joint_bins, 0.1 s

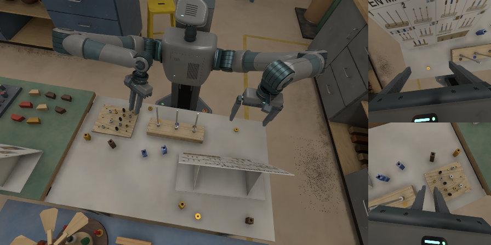R joints 126 41 -96 132 -78 96 118, 479 -209 952, 34 -19 -92, -50 -86 -1, 26. L joints 139 46 -108 94 -55 106 -132, 524 308 1087, 0 0 -100, 0 -100 0, 128. Torso joints 483. Base. Camera 996 61 1756, -52 -2 -85, -15 99 7

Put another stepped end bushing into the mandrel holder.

125 135 124 123 123 131 127 53 128 128 128 128 128 128 128 255 128 128 128 128
